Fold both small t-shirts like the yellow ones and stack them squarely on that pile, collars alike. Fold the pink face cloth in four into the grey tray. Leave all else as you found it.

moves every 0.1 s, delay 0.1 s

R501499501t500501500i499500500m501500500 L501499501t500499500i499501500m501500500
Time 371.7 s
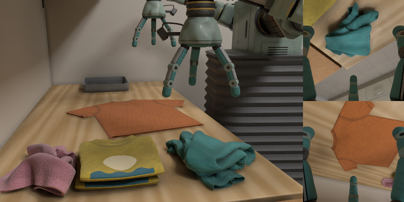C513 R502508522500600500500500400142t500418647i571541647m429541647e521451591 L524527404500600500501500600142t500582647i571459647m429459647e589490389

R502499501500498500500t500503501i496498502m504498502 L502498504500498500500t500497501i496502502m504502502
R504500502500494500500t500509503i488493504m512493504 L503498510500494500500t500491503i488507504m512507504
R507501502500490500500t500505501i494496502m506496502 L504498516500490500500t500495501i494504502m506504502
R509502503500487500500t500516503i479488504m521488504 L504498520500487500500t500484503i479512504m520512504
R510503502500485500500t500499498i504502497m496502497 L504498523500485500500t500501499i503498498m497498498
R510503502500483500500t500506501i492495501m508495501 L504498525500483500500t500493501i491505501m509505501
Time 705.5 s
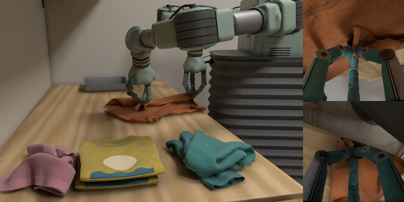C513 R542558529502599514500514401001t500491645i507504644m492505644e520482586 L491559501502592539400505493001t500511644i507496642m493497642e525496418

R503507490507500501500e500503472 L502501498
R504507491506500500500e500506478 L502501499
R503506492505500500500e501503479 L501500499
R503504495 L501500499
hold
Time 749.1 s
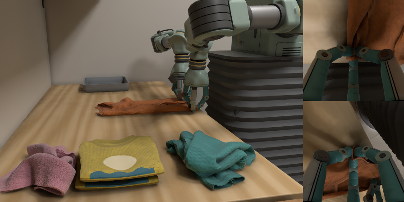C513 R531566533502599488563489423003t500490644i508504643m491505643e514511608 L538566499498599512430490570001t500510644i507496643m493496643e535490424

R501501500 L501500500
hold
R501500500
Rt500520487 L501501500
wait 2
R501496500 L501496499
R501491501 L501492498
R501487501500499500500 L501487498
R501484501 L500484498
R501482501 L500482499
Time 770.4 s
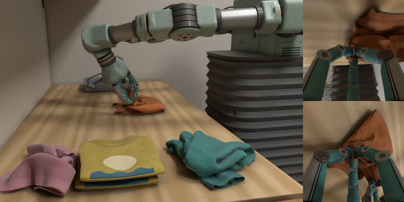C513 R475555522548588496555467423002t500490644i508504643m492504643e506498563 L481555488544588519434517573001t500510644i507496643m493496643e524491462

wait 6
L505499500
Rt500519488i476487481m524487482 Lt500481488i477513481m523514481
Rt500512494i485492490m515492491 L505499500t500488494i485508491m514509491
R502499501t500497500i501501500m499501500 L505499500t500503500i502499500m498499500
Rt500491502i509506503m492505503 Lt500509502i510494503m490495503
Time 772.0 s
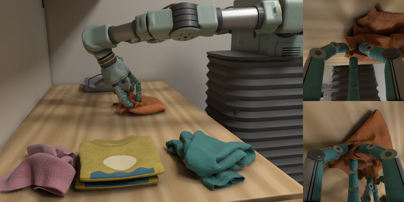C513 R475555522548588497555467423026t500479647i518510647m481511647e506498563 L482556488544588519434517573026t500521646i518490647m482490646e524490460

Rm499501500
hold
Lm499499500
R503499500
hold
hold
R502499501
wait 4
R501499499500500501500 L502500500500500501500
R498500498500500503500t500499500m499500500 L499501500500500503500t500501500m499500500
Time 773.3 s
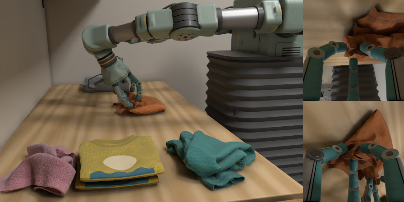C513 R475556522548588496555467423028t500478647i519511647m481511647e506498563 L482556488544588519434517573029t500522646i520489646m481489646e524490460

R496501496499500505500 L496502500500500505500
R494501496499500506500t500499500i501501500 L495501500499500506500i501499500m499499500
R494501496499500506500 L494501500499500506500
R493501496499500506500t500499500i501501500m499501500 L493501500499500506500t500501500
R492501496499500507500 L492501499499499507500
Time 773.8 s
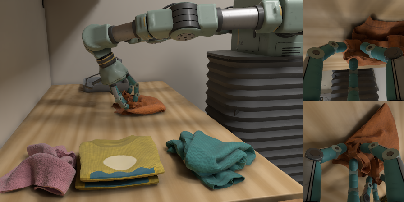C513 R471557521542591496557470424030t500477647i520512647m480511647e506498562 L478557488538590519433513573031t500523646i520488646m480488646e524490460

R491501496498500507500 L491501499499499507500
R490501497498500508500 L490501498499499508500
R489500497498500509500 L490501498498500508500
R488500497498501509500 L490501498498500509500
R487500497498501509500 L489500497498499510500
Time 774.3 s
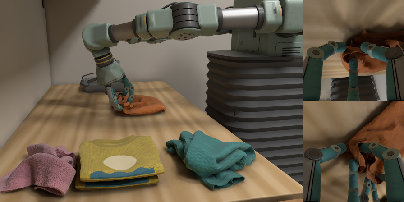C513 R466558519532594494560475424032t500476647i521512647m479512647e506498562 L473558487528594517431507572032t500524646i521488646m480488646e524490460

R487500498498501510500 L488500496498499510500
R487500498498500510500 L487500496498499510500
R486497498498500510500 L486497497498499510500
R485494498498501510500 L486495497498499510500
R486490498498501510500 L488491497498500509500
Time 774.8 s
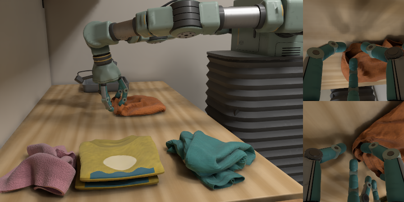C513 R459558518519598491563481425032t500476647i521512647m479512647e506498564 L466558486514598515430499571032t500524646i521488646m480488646e524489457

R489488498498501509500 L490488497499500509500
R495486498499500507500 L495485498499500507500
R499484499499500506500 L499484499499499506500
R502483500 L503483500499499504500
R503482501499501504500 L504482501500500504500
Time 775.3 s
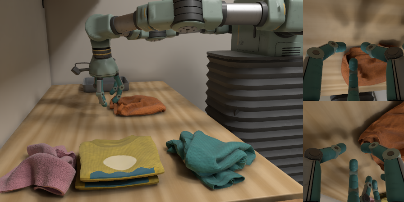C513 R455554517508599489564487424032t500476647i521512647m479512647e505496568 L461554485504599513430493571032t500524646i521488646m480488646e525485453

R505481501499501503500 L506481501500500503500
R506481502499500503500 L507482501500500503500
R508481501499500503500 L508481501499500503500
R508482502 L508482501
R507486501 L506486501
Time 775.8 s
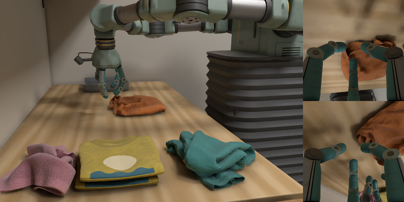C513 R456546517503599488564489424032t500476647i521512647m479512647e505492574 L463547485499599513430490571032t500524646i521488646m480488646e526479447

L504492500500500501500
hold
hold
hold
hold
hold
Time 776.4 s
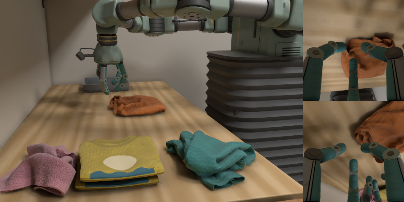C513 R457544518503599488564489424032t500476647i521512647m479512647e505491576 L464544486498599513430490571032t500524646i521488646m480488646e527476445

hold
R500498500 L502499500
hold
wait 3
R507497500501496501500t500497500i502501500m498501500 L508494494500498500500t500502500i502499500m498499500
R511496499501492502500t500496500i503502500m497502500 L513489488500495501500t500504500i504498500m496498500
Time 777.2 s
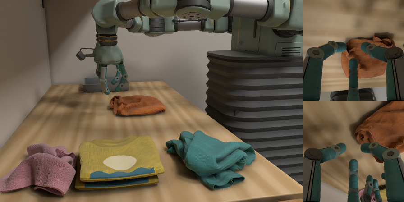C513 R457544518503599488564489424032t500476647i521512647m479512647e505490575 L464544486498599513430490571032t500524646i521488646m480488646e527476444

R516494498501488502500t500495500i505503500m495503500 L517485482500493502500
R518494497501487502500t500497500i503502500m497502500 L520483480500493502500t500504500i504498500m496498500
R520494496501485502500t500494500i506503500m494503500 L523483478500492501500t500504500i504498500m496498500
R521495496501484502500t500497500i503502500m497502500 L525481477500491501500t500504500i504498500m496498500
R522496496501481502500t500492500i507504500m493504500 L528480476500490502500t500505500i505497500m495497500
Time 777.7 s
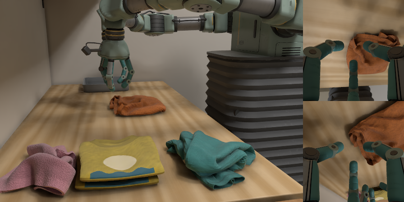C513 R462543516502599490575492435043t500470647i525515647m474515647e505490578 L470539479495599512425488565043t500529646i525485646m475485646e532472433

R523497495502480502500t500497500i503502500m497502500 L530478477500489502500t500504500
R525498494502478502500t500490500i509505500m491505500 L534477478500489502500t500506500i505497500m495497500
R526498493502478503500t500497500i503502500m497501500 L536477479499488502500t500504500
R526501493502477502500t500491500i508505500m492504500 L539477482498487503500t500507500i506496500m494496500
R525503492502477502500t500497500i503502500m497502500 L539478484497485504500t500504500i503498500m496498500
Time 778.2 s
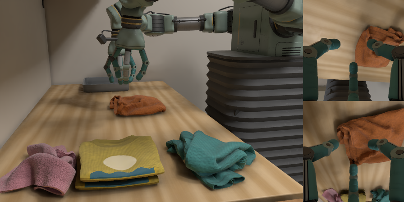C513 R472542514501600493591496459063t500460647i534520647m466520647e505491580 L482531469490599511416486552057t500537646i532482646m468482647e542465417

R523507492503477501500t500493500i507504500m493504500 L539479486497485505500t500507500i507496500m493496500
R522510492503478501500t500497500i503501500m497502500 L538480488496485505500t500504500i504498500m497498500
R520513492503480501500t500494500i506503500m494503500 L537482490497486505500t500507500i507496500m494496500
R519515492502481501500t500497500i503502500m497502500 L535484492497487505500t500504500i503498500m497498500e521485488
R516515493502483501500t500495500i505503500m496503500 L532486494497489504500t500506500i505497500m494497500
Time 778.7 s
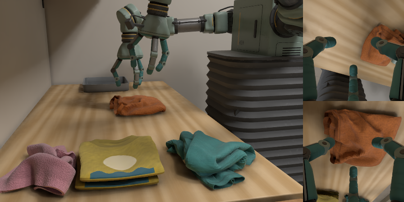C513 R481545510501600497600499491077t500453647i540523647m460523647e505494578 L498522462481598504408481534073t500545646i539478647m462478647e554458406

R515515493502484501500m497502500 L529487496497490504500m496498500
R513513494502486501500t500496500i503502500m497502500 L527488498497491503500t500505500i505497500m495497500
R512513494501488501500 L524490499498492502500
R508508496 L517492500499494501500
R504504498500496500500
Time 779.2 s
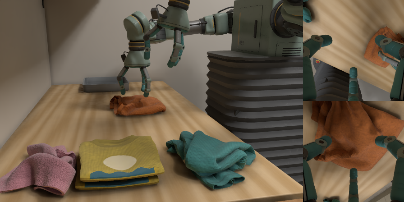C513 R487552507500600500599500514088t500447647i545526647m455526647e505499575 L509517459475597497405476520088t500552646i545474647m455474647e561453402

hold
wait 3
L501499501
R501498502
R500498502 L500499502
hold
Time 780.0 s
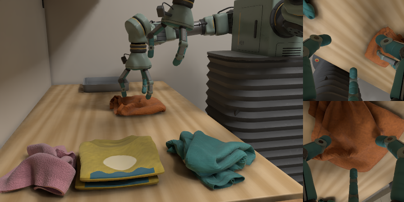C513 R488553506500600500599500517089t500447647i545526647m455526647e506500574 L512517459475597496405476518089t500553646i546473647m454473647e562452402

hold
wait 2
R501500501
R501502501
R501505501
R501506501
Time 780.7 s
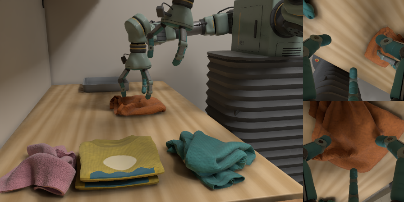C513 R487553507500600500599500517089t500447647i545526647m455526647e506501574 L511517459475597496405476518089t500553646i546473647m454473647e562452402

R501506501
R501506501
R501506501 L501499501
R501506501
R501506501
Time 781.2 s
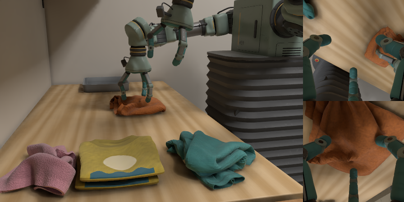C513 R487556507500600500599500517089t500447647i545526647m455526647e506503574 L511517459475597496405476518089t500553646i546473647m454473647e562452402

R501506501
R501506501
R501506501
R501506501
R501506501
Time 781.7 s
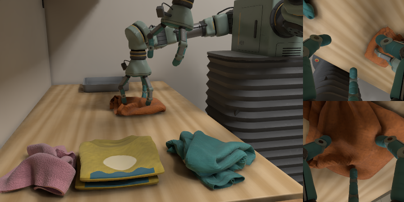C513 R487560507500600500599500517089t500447647i545526647m455526647e506505574 L511517459475597496405476518089t500553646i546473647m454473647e562452402

R501506501
R500506501
R500506501
R501506501
R501505501
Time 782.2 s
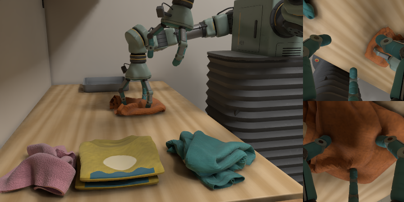C513 R487563507500600500599500517089t500447647i545527647m455526647e507508574 L511517459475597496405476518089t500553646i546473647m454473647e562452402

Ri501500500
R501503501
Ri501499500m499500499
hold
hold
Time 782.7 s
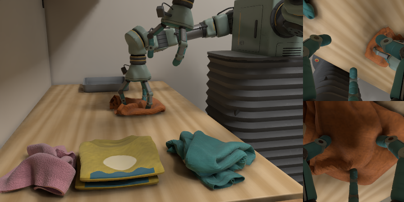C513 R487564507500600501599500517090t500447647i546527646m455527646e507508574 L511517459475597496405476518089t500553646i546473647m454473647e562452402

R503502502
R507501502499501500500m499500500
R511501503
R515502504
R517502504i500502501
R519501505i500503501m499501501
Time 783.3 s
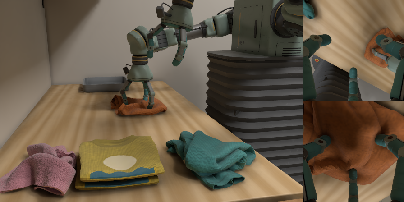C513 R490564507500600501599500516089t500447647i546524646m454526646e507508575 L511517459475597496404476518089t500553646i546473647m454473647e562452402

R520501505499501500500i500504501
R521502506i500505501
R523502506
R525502506i500505501
R527502506
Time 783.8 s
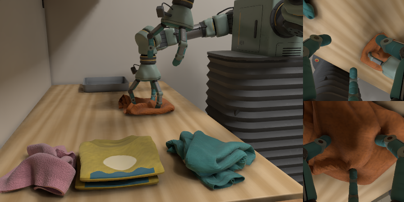C513 R497563508499600500599501516090t500447647i546524646m454526647e507508578 L511517459475597496405476518089t500553646i546473647m454473647e562452402

R528502506499502500500i501505501
R528502507i501505501m500501500
R529502507i501505501
R530502507499501499500
R530502507499501499500i501505501
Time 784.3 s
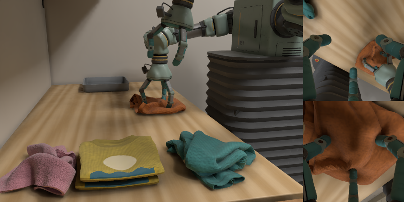C513 R509563510499600500599501514090t500447647i546526647m454527647e507506580 L511517459475597496405476518089t500553646i546473647m454473647e562452402

R530502507
R529502507499502500500i501505500m500500499
R527502506
R526502506
R524501506
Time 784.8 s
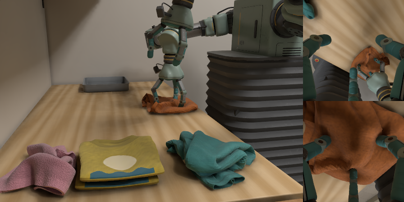C513 R519563512499600500599501513090t500447647i546527647m454526646e507505581 L511517459475597496404476518089t500553646i546473647m454473647e562452402

R523501505499501499500
R521501505
R519502505m500501501
R518502505499501500500i501503501
R517501504
